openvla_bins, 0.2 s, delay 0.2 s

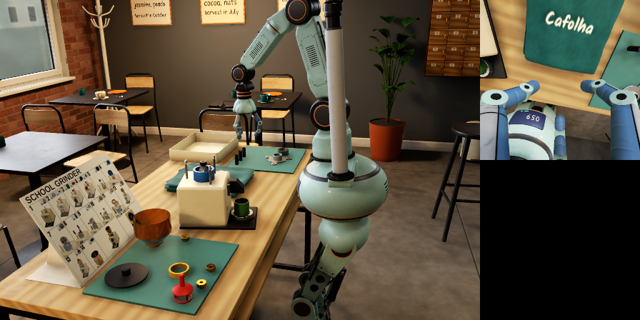R 22 -110 1849, 4 95 31, 57 -28 78, 71, tips 0 -43 146, 38 22 146, -38 22 146. Base. Camera 738, -3 -94 -33

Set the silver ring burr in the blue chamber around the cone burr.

145 130 162 128 128 128 129 128 128 128 128 128 128 128 128 128 128 128 128
